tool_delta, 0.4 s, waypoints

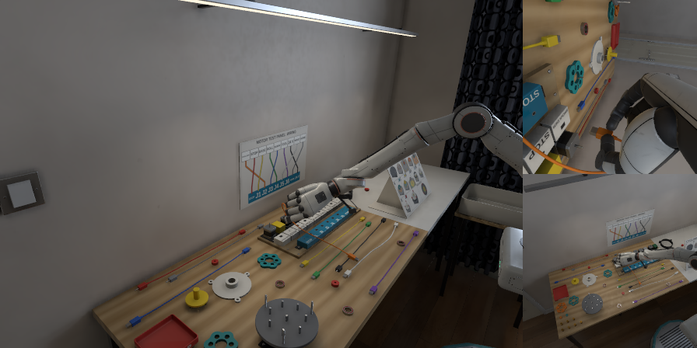R 104 584 1105, -70 55 45, -55 -3 -83, 2, tips 26 50 155, 27 81 157, 9 64 89, -14 61 80, -31 59 72. Base. Camera 717, 0 35 94, 100 -1 0

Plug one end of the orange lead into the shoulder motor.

R520507537500499500498t501514493i502488493m500500500r500500500l501500500 B500500500
